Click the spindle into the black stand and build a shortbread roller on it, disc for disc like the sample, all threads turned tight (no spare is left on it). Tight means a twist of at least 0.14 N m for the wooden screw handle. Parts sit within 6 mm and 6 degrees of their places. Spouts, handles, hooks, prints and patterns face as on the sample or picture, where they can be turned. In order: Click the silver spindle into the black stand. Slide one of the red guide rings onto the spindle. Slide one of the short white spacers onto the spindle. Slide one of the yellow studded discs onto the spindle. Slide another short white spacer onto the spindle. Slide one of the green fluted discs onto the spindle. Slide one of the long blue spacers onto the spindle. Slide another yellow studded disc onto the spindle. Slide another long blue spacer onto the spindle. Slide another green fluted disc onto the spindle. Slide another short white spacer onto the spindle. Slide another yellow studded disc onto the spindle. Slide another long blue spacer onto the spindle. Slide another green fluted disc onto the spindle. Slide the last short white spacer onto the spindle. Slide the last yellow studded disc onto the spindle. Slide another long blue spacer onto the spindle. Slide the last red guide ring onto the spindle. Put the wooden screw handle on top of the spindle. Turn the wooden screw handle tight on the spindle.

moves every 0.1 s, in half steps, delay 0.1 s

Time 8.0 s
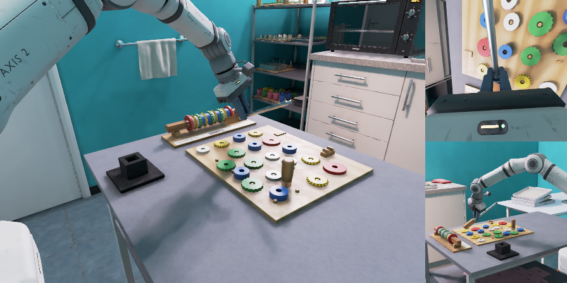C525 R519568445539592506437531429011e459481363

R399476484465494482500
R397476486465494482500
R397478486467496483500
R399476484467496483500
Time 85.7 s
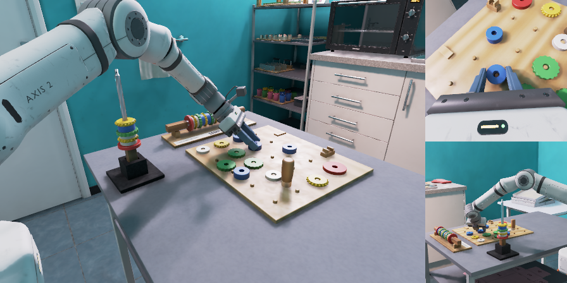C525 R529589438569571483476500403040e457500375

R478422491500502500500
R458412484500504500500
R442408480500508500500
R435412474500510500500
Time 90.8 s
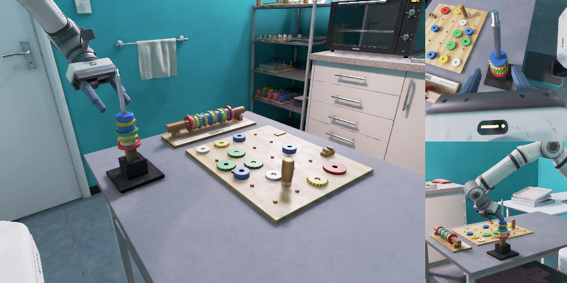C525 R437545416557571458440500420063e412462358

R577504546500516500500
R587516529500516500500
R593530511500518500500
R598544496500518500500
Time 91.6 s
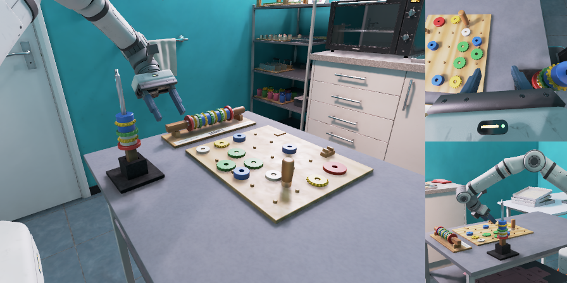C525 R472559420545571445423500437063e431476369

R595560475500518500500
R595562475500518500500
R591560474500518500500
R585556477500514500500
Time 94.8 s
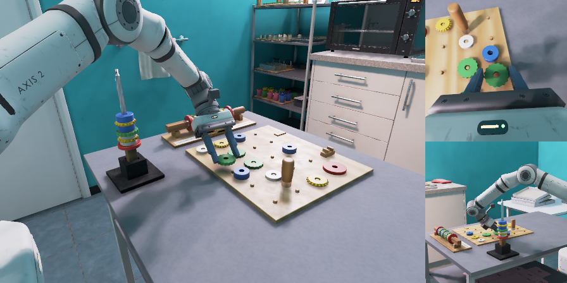C525 R505583409533571438412500453053e455494373

R474392499500486500500
R470394497500484500500
R469396499500482500500
R466398499500482500500
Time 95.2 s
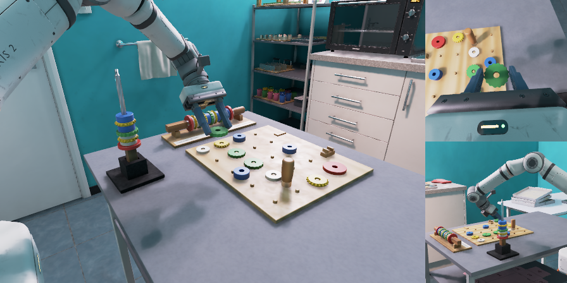C525 R500561409539571442417500444053e449479366

R464398498500480500500
R460398499499480499500
R453402498499482499500
R446406497499482501500
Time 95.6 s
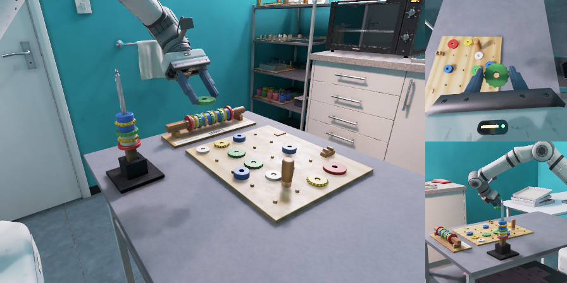C525 R492540409548571448426500433053e441465357

R436414496499482501500
R428422497500482500500
R416436497500482500500
R408450495500482500500
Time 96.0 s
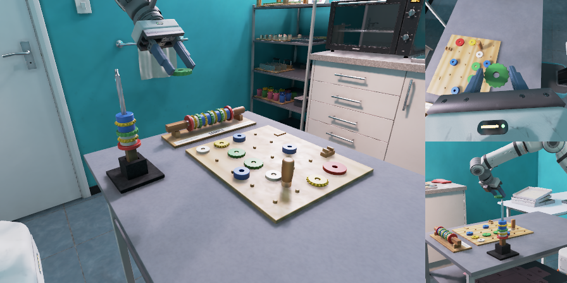C525 R478523408554571454435500424053e431455348

R401468494500482500500
R396482493500482500500
R396496493499484501500
R403504494499488501500
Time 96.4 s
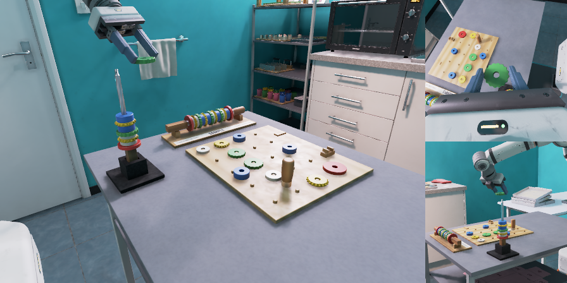C525 R458517406560571462446501416053e422449340

R428508497500492500500
R453506498
R477504498
hold
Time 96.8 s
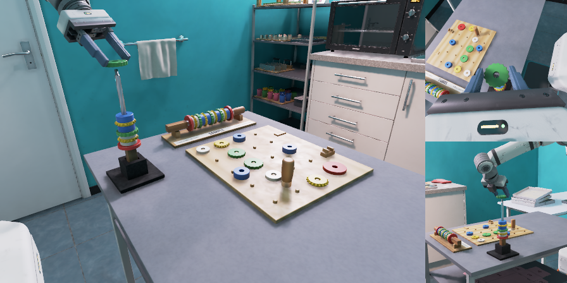C525 R444518405562571465451501413053e415447337

hold
hold
R504506498
R506514497
R504522498
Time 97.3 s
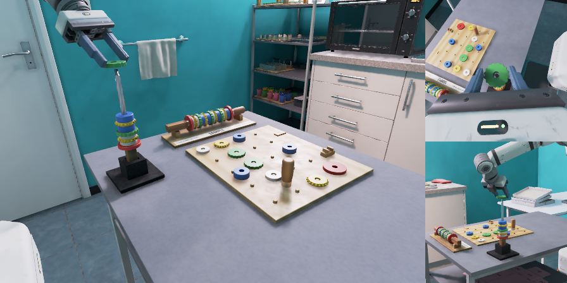C525 R444519405562571465450500413053e415447338

R501526499
R500534500
R500542500
R500562500
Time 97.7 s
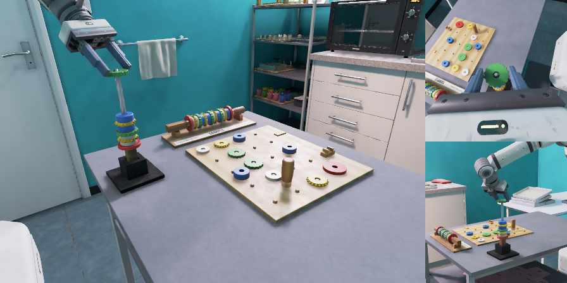C525 R444524405562571465450500413053e415448339

R500578500
R500582500
R499574501
R499554501
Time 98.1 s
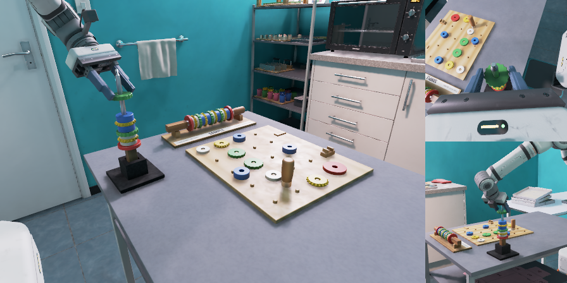C525 R444539405562570465450500413053e415451344

R500532500500500500510
R500514500500500500508
R500504500
hold
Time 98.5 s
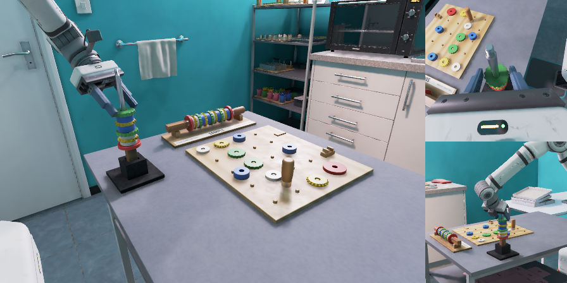C525 R444547405562570465450500413059e415454348

hold
hold
R482490511
R463482523500500500490
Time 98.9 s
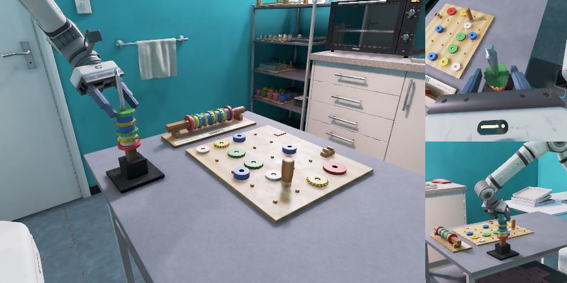C525 R444547405562570465450500413061e415454348

R451474537
R456474546
R494480557500502500500
R537490560
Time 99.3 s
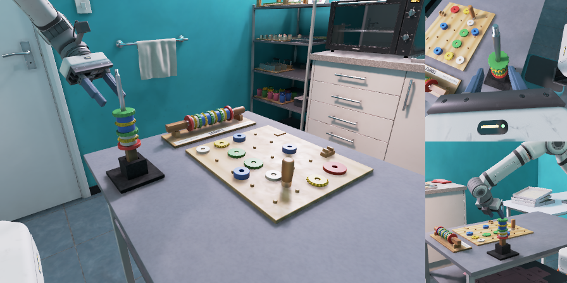C525 R435542413562570465450500413051e411456351

R577500558500504503500
R595506550500504500500
R604516537500504500500
R606524520500504500500
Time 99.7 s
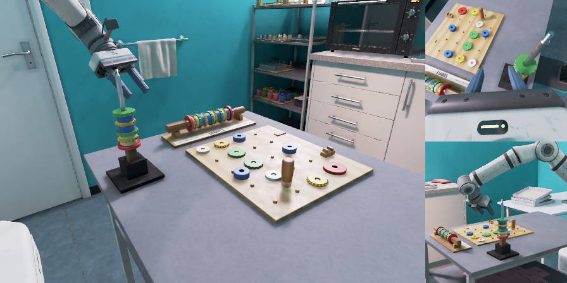C525 R451542425560571463448500415051e417464360

R608530503
R606534490501502499500
R604540478501504499500
R600542472501504499500
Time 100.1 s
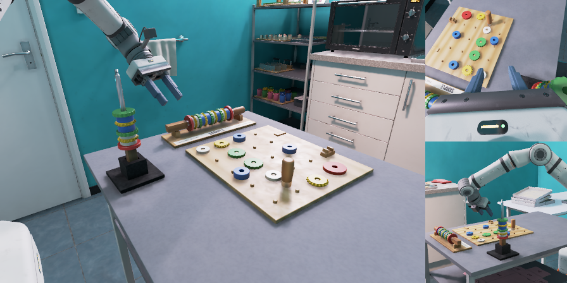C525 R473549425559571461445500416051e427468364

R596544465500504500500
R594546461500504500500
R593546457500504500500
R592546454500504500500
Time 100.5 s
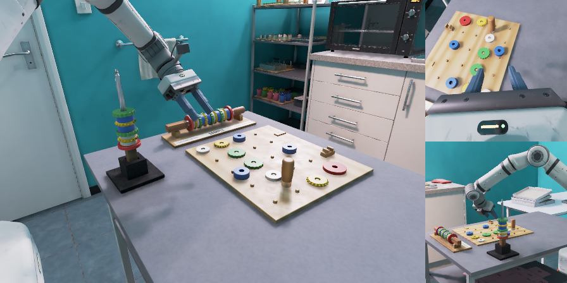C525 R493558418557571459442500418051e438471364

R590546451501504499500
R588548450501504499500
R588548450499504499500
R588548450499504499500
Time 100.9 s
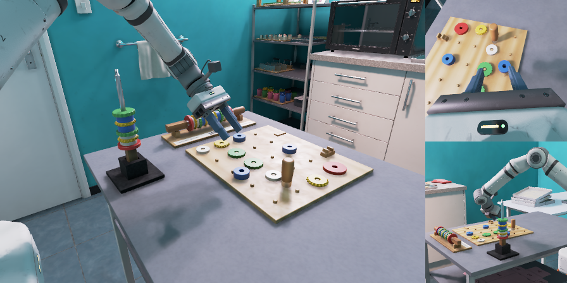C525 R512568409556571458440500420051e448473362

R587546452
R580544453500502500500
R561532466
R541522478
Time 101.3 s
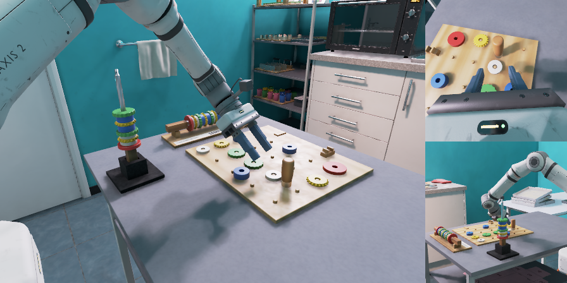C525 R529578399555571456438499421051e460478361

R519508490
hold
hold
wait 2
R505512494
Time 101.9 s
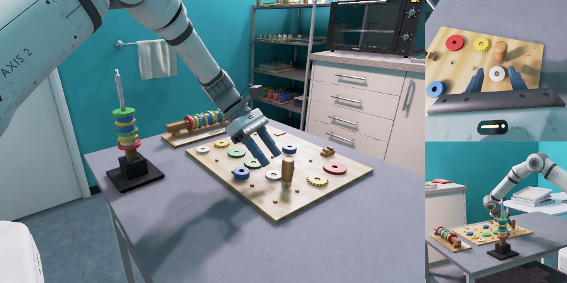C525 R533580397556571456438500421051e463480360

R512526489
R512538489
R508540494
R503532497
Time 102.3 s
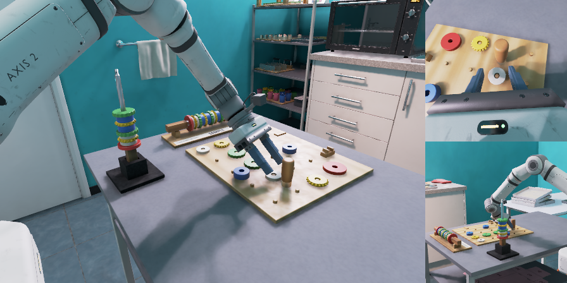C525 R535585396556571456438500421051e465483361

R501520499501500499460
R500508500501500499460
R501502499500500500460
R501500499500500500460
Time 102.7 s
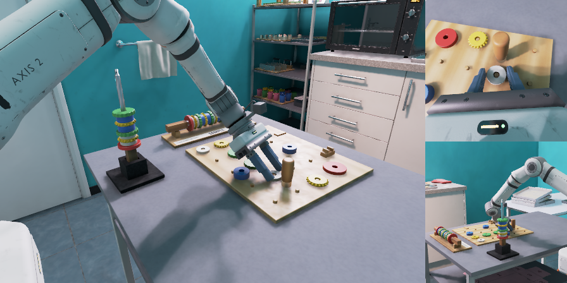C525 R535589395556570456438500421041e466485362

R500500500500500500490
R499500499500500500490
R500500500500500500490
hold
R500500500
hold
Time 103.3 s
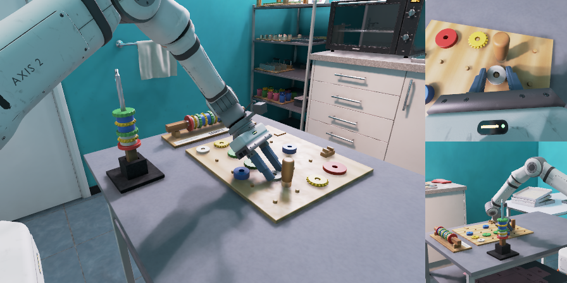C525 R536589395556571456438500421040e466485362

hold
R499476499
R497448500
R487416502
R473400503
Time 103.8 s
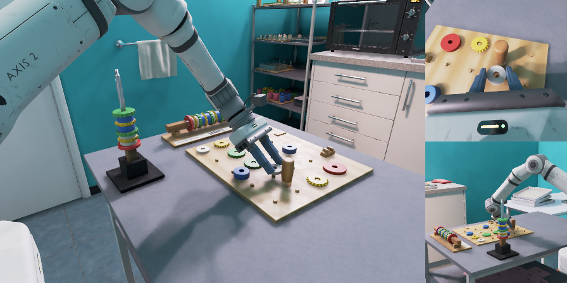C525 R535582395556571457438500421040e465482361

R458394505
R445400504499498501500
R434410508
R424416510
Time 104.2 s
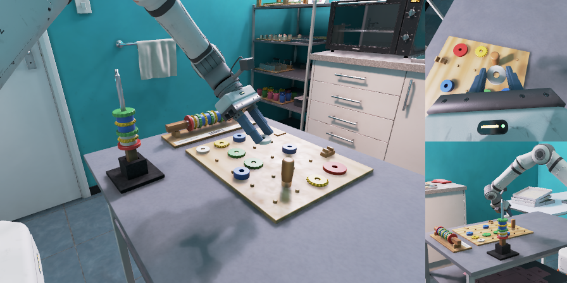C525 R526562396556571457439500421040e457469355

R418424510500500500500
R414428509
R413430510500498500500
R411430512
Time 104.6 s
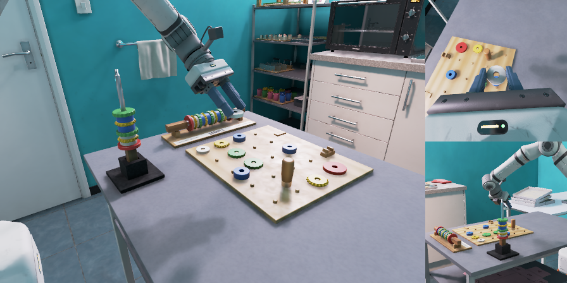C525 R509546398557571458440500420040e446459349

R410432510
R410432510
R409434512500498500500
R406438512
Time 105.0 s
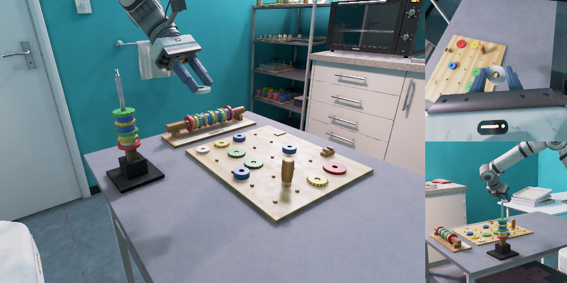C525 R490532400557571458441500420040e435452343

R404444511
R400450512499500501500
R397460512
R393470514
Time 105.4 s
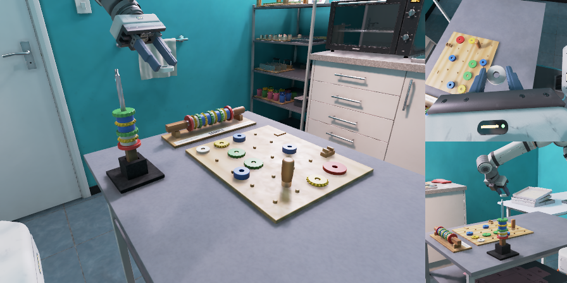C525 R470520402558571459442500419040e426449339

R394484513500498500500
R400496512
R421504510
R448506507
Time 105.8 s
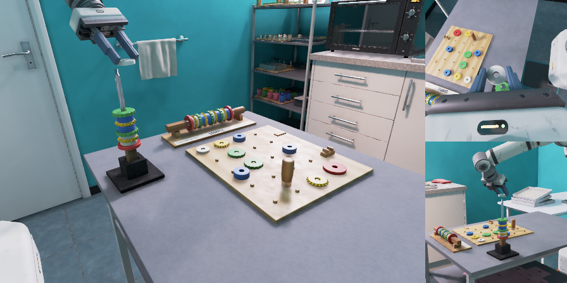C525 R448517404558570460443500418040e418448339

R476506503
hold
hold
hold
hold
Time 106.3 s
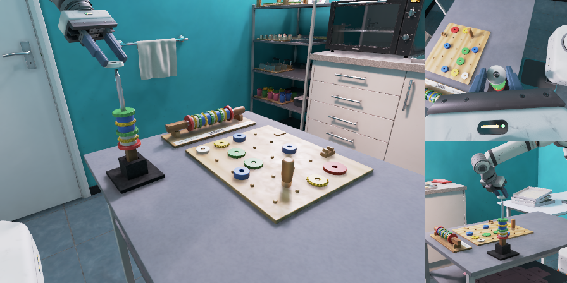C525 R444518405558571459443500418040e416449340

R501506499
R504514498
R504522498
R501526499
R500532500
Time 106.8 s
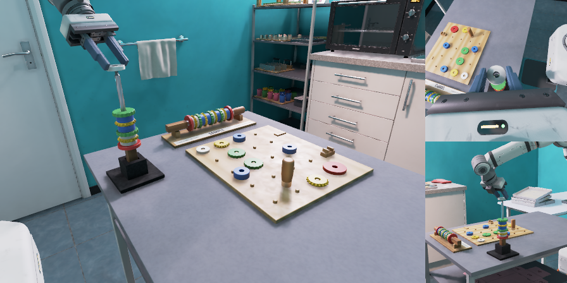C525 R444521405558571459443500418040e416449341

R499538501
R500556500
R500570500
R500574500
